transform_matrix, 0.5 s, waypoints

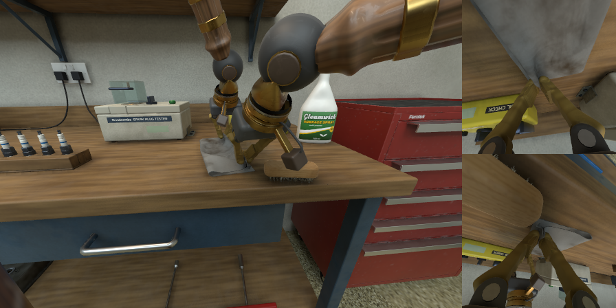R 423 247 888, 32 51 -80, -85 53 0, 2. L 540 416 888, 29 37 -88, -79 62 0, 3. Camera 159 60 1021, 71 60 -37, 65 -76 -1
right matrix: -0.427 -0.847 0.317 0.423 -0.674 0.532 0.513 0.247 -0.603 0.005 -0.798 0.888; gripper: 0.002
left matrix: -0.543 -0.788 0.291 0.540 -0.698 0.616 0.366 0.416 -0.467 -0.004 -0.884 0.888; gripper: 0.003

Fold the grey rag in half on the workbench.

right matrix: -0.426 -0.847 0.318 0.424 -0.678 0.531 0.508 0.247 -0.599 0.001 -0.800 0.877; gripper: 0.006
left matrix: -0.543 -0.786 0.295 0.541 -0.697 0.618 0.364 0.416 -0.468 -0.008 -0.884 0.877; gripper: 0.005
